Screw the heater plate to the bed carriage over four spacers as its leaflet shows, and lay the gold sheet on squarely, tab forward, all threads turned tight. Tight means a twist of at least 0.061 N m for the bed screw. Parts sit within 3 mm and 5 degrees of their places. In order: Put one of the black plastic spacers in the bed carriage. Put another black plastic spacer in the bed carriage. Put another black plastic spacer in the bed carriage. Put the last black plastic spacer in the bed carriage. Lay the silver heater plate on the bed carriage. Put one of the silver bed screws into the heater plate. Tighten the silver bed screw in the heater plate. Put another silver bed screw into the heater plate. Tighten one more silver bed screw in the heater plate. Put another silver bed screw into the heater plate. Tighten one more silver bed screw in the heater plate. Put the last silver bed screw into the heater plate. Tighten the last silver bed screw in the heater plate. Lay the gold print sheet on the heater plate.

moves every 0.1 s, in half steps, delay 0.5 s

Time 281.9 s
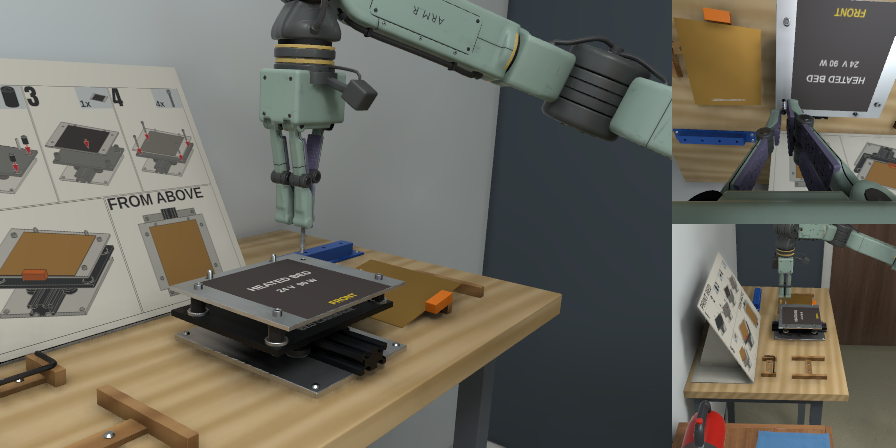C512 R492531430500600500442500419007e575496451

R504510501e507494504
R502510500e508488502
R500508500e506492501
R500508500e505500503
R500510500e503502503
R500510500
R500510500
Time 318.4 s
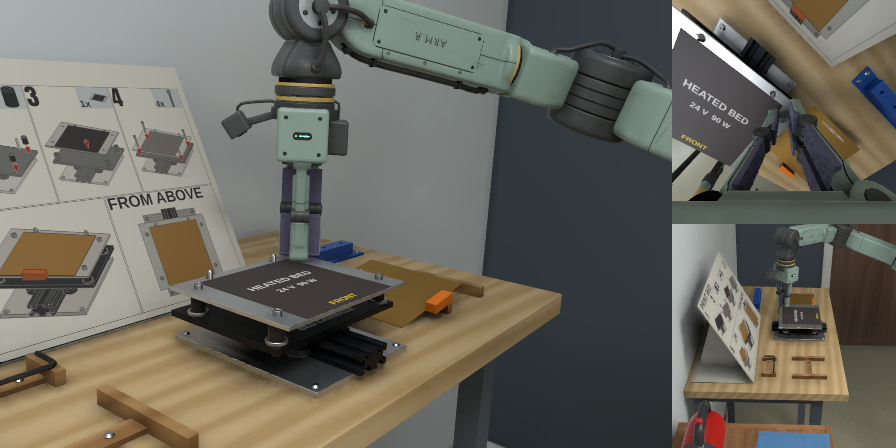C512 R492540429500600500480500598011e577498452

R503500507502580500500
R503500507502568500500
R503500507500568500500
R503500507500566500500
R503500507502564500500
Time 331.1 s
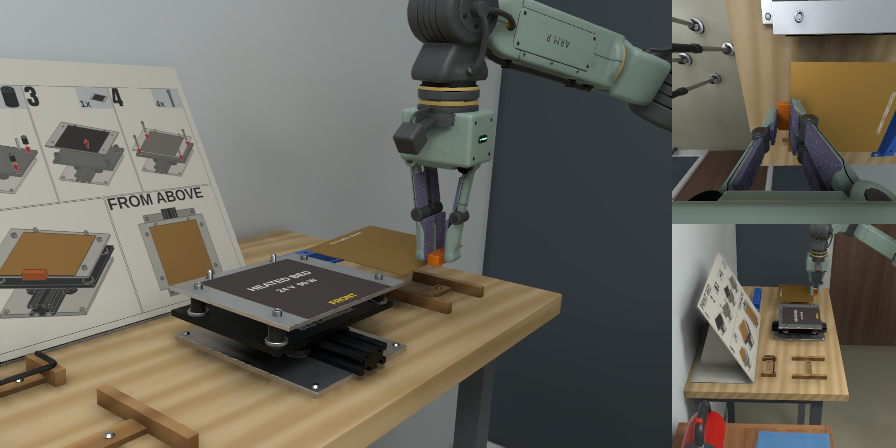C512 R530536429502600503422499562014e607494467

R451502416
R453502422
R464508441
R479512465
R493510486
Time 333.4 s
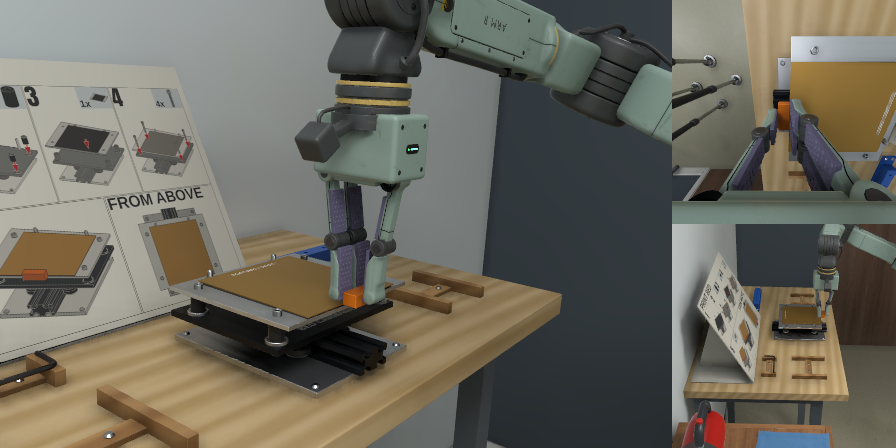C512 R508539394500600500421500562014e577492450

R500502500500500500514
hold
hold
hold
hold
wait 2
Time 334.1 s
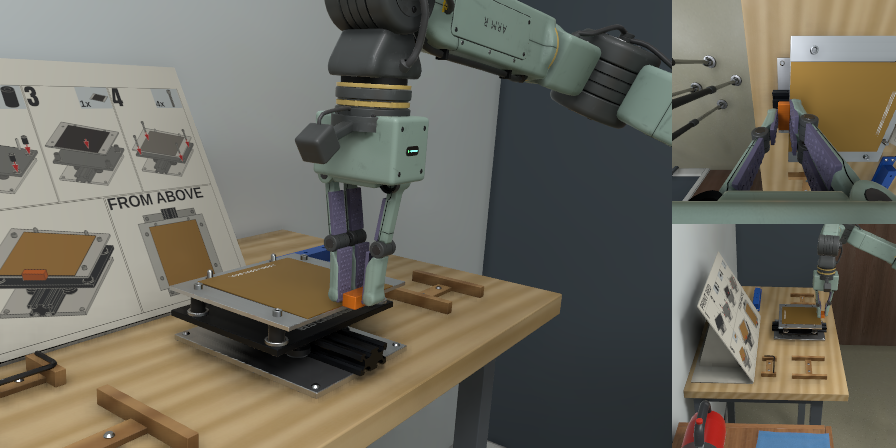C512 R508540394499600500421500561021e578492451

hold
R500470500
R505440497
R517418487e503468486
R527414477
R525428479
R520446482
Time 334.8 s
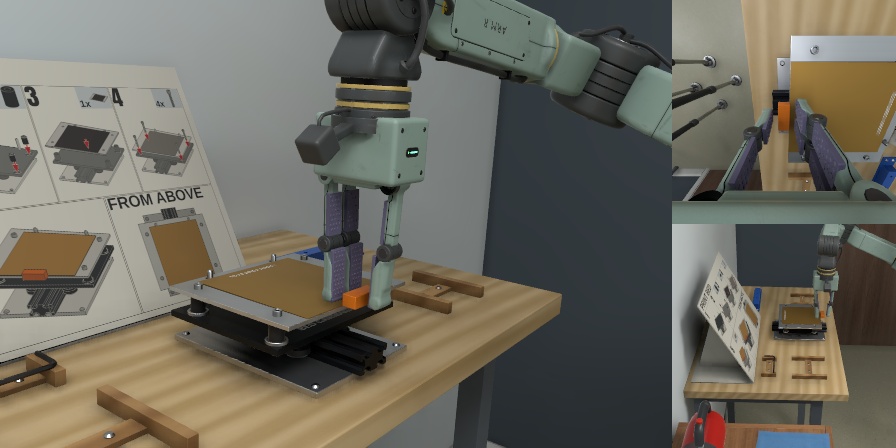C512 R508538394499600500421500561028e578491450

R510472490
hold
hold
hold
hold
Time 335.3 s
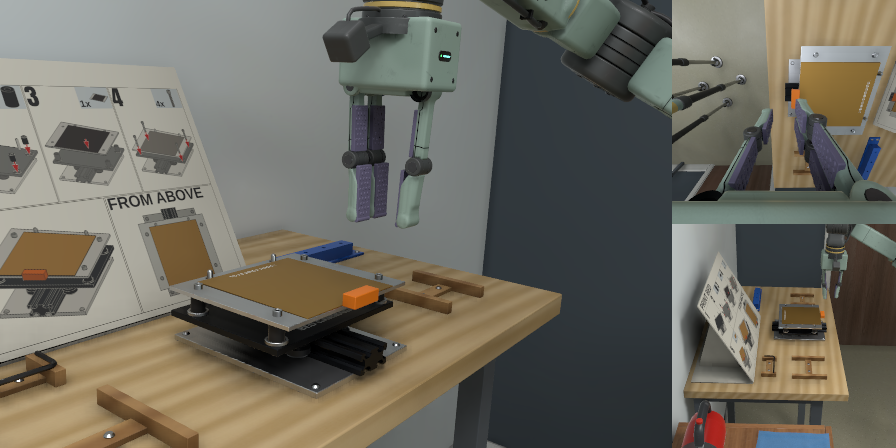C512 R513518390499600500421499561028e579483447

hold
hold
hold
hold
hold
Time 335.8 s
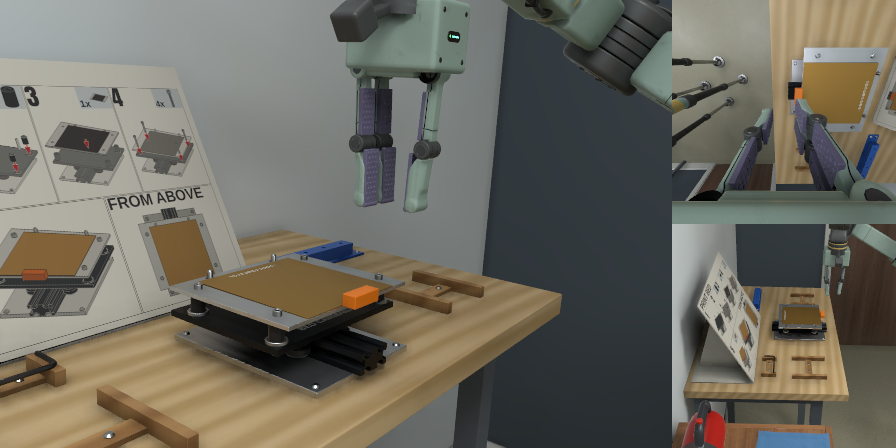C512 R513517390499600500421499561028e579482446

hold
hold
hold
hold
hold
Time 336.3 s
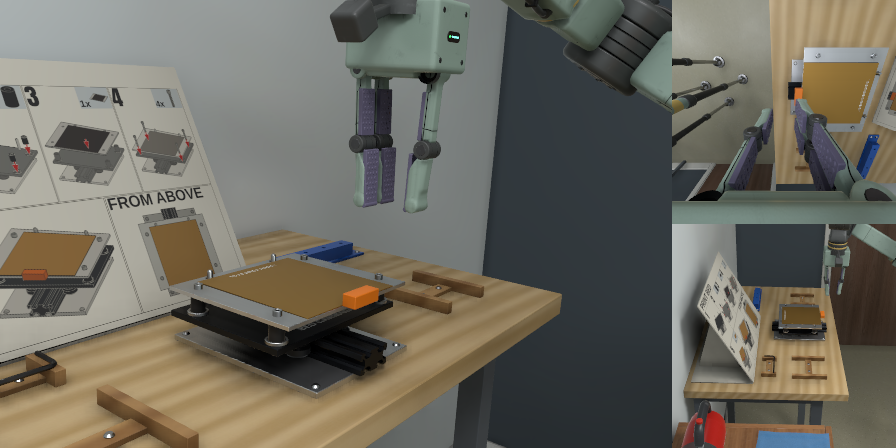C512 R513517390499600500421499561028e579482446

done
